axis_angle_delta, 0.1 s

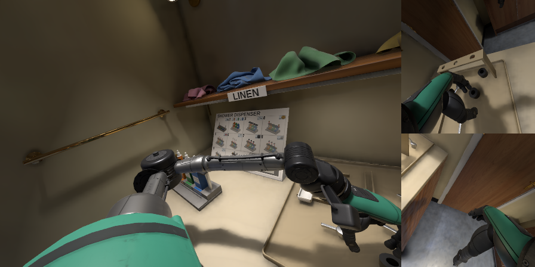R 449 -217 93, 0 0 -100, 100 1 0, 96, tips 15 -12 123, 21 106 124, 4 106 125, -13 107 122, -28 104 102. L 487 188 65, 0 0 -100, -79 62 0, 45, tips 15 -17 124, 24 -77 125, 6 -77 125, -10 -40 66, -21 -40 59. Base. Head 67 9. Camera 178 85 437, 32 91 -27, 88 -39 -27

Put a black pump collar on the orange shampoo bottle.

right position: 0.0 0.0 0.0
left position: 0.3 -0.6 -0.7; rotation: 0.35 -0.59 0.73 0.2; gripper: 4.5; thumb: 0.0 0.0 0.0; index: 0.1 0.0 0.0; middle: 0.0 0.0 0.0; ring: 0.0 -0.1 -0.1; little: 0.0 0.0 -0.1
base: 0.0 0.0 0.0
head: -0.1 0.0
